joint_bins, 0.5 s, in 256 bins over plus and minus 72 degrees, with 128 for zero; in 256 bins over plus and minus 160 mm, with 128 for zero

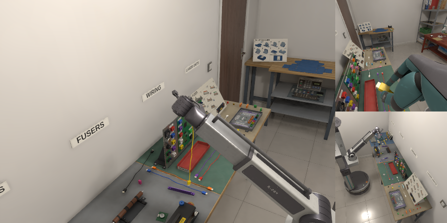R joints 4 126 186 -58 -111 114, 606 -216 1351, 45 -46 -77, -71 -71 0, 0, tips 17 28 122, 18 54 121, 7 33 73, -8 29 65, -17 31 58. Torso joints 601. Base. Camera 289 827 1964, 34 -81 -47, -93 -35 -6

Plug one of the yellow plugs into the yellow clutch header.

128 128 128 128 128 128 0 128 128 128 128 128 128 128 128 128 128 128 128 128 128 128 128 79 45 128
